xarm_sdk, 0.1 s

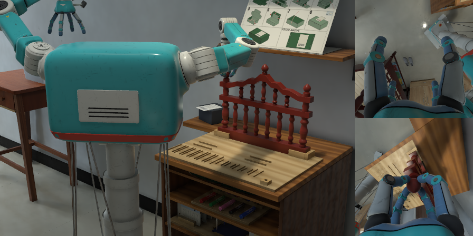R 590 -355 301, -3 1 -100, -34 -94 0, 25, tips 0 -19 122, 19 0 122, 0 19 123, -19 0 123. L 440 312 504, 0 0 -100, 0 -100 0, 126, tips 0 73 123, 73 0 123, 0 -73 123, -73 0 123. Base. Camera -1501 -368 746, 95 11 -30, 11 -99 -1
right.set_servo_cartesian([590.1, -354.5, 300.8, 180.0, 1.7, -19.9])
right.set_gripper_position(166)
right.move_thumb(0.0, -18.9, 122.1)
right.move_index(18.7, 0.0, 122.4)
right.move_middle(0.0, 19.2, 122.5)
right.move_ring(-19.2, 0.0, 122.7)
left.set_servo_cartesian([439.6, 311.5, 504.5, 179.9, 0.2, -0.1])
left.set_gripper_position(850)
left.move_thumb(0.0, 72.7, 123.1)
left.move_index(72.8, 0.0, 123.1)
left.move_middle(0.0, -72.8, 123.1)
left.move_ring(-72.8, 0.0, 123.1)
base.move(0.0, 0.0, 0.0)

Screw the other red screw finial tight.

right.set_servo_cartesian([590.1, -354.3, 302.4, 179.8, 1.3, -25.1])
right.set_gripper_position(69)
right.move_thumb(0.0, -6.8, 116.8)
right.move_index(0.3, 0.0, 113.0)
right.move_middle(0.0, 0.4, 112.3)
right.move_ring(-0.5, 0.0, 112.9)
left.set_servo_cartesian([439.6, 311.9, 504.5, 179.9, 0.2, 0.0])
base.move(0.0, -0.1, 0.0)
